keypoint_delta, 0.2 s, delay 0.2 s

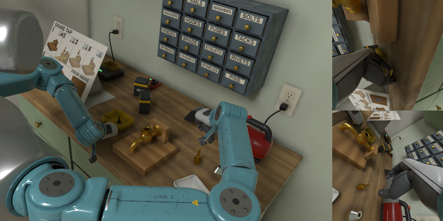R 192 560 733, 22 94 28, -45 -15 88, 25, tips 15 19 124, 15 74 126, 6 43 75. L -181 699 856, -46 67 58, -78 0 -62, 13, tips 16 -27 125, 16 -66 126, 6 -43 74. Base. Camera 713, 6 55 84, 99 -11 0

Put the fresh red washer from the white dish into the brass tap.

R500500500498499504502501496t500500500i499500500m500500500 L500501500507500505494499495t499494500i500506500m500500500 B500500500
